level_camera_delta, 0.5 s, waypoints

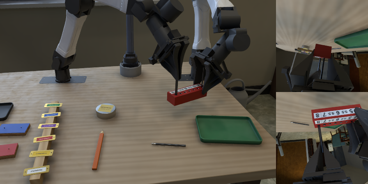R 122 347 744, 46 63 -62, 80 0 59, 7. L 215 421 802, -65 68 -35, 47 -1 -88, 44. Camera 502, 0 48 88, 100 0 0

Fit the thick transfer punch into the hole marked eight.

R500507500500500500493 L500500500500500500490
